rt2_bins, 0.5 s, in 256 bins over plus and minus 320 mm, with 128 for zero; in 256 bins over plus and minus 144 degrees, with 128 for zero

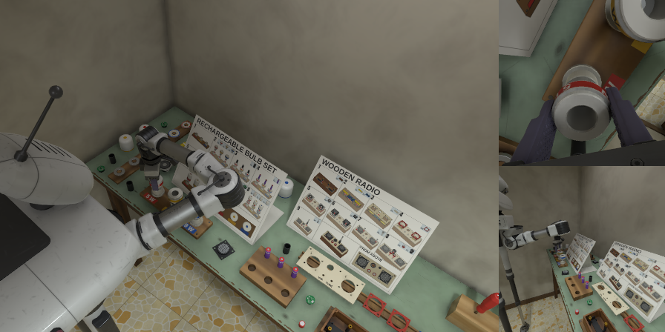R 580 205 82, 0 0 -100, -74 -68 0, 49. Base. Camera 35 -566 1199, 56 37 -74, 62 -78 7

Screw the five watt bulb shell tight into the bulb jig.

0 128 128 128 128 128 127 105 128 128 128
